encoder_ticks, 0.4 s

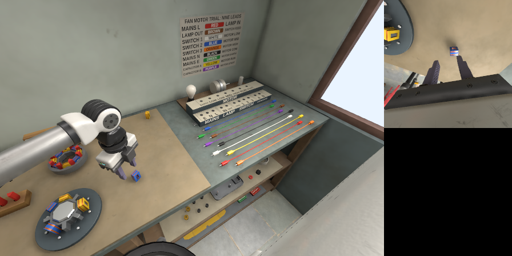R joints -67 104 81 130 74 88 -103, 599 0 102, 0 1 -100, 64 -77 0, 42. Torso joints 606. Base. Head -30 43. Camera 243 -41 554, 64 -36 -68, -49 -87 0
1287,3232,2968,3524,2886,3051,871,42,606,0,0,2048,1711,2532

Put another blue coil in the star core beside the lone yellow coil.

1332,3208,3016,3535,2938,3027,931,42,606,0,0,2048,1711,2532
